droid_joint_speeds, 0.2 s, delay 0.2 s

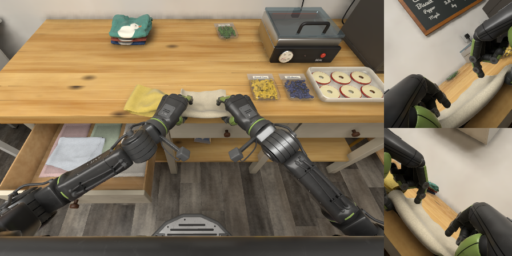R joints 6 36 -29 127 7 -37 27, 477 -99 865, 57 29 -77, 68 36 64, 21, tips 15 22 124, 15 73 125, 7 43 74, -10 40 66, -22 39 60. L joints 24 32 -54 124 -14 -47 52, 478 14 866, 57 -30 -77, -68 35 -64, 23, tips 15 -21 124, 15 -74 125, 6 -44 74, -10 -40 66, -21 -39 59. Torso joints 369. Base. Head 0 56. Camera 104 0 1326, 55 0 -83, 0 -100 0

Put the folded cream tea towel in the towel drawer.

[-0.06, 0.01, 0.02, 0.01, -0.02, 0.03, 0.00, 0.88, 0.000, 0.012, 0.000, 0.000, -0.016, 0.000, 0.000, 0.000, 0.000, 0.000, 0.000, 0.000, 0.000, 0.000, 0.000, -0.05, 0.02, 0.01, 0.02, -0.04, 0.02, 0.01, 0.85, 0.000, -0.012, 0.000, 0.001, 0.012, 0.000, 0.000, 0.000, 0.000, 0.000, 0.000, 0.000, 0.000, 0.000, 0.000, 0.000, 0.000, 0.000, 0.00, 0.00, 0.00]
